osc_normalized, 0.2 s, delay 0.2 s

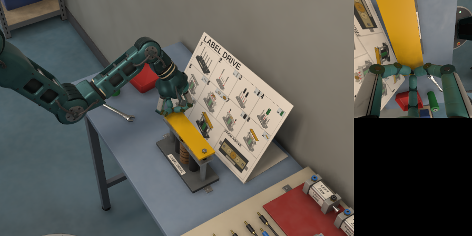R 546 -56 161, -1 0 -100, -71 70 1, 10, tips 0 -14 138, 10 6 136, -12 7 138. Base. Camera -37 -922 1263, 39 56 -74, 82 -57 1

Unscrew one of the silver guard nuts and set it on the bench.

[-0.002, 0.001, 0.003, 0.000, -0.005, -0.084, 0.87, 0.000, 0.009, -0.011, 0.000, 0.000, 0.000, 0.000, 0.000, 0.000, 0.000, 0.000, 0.000]
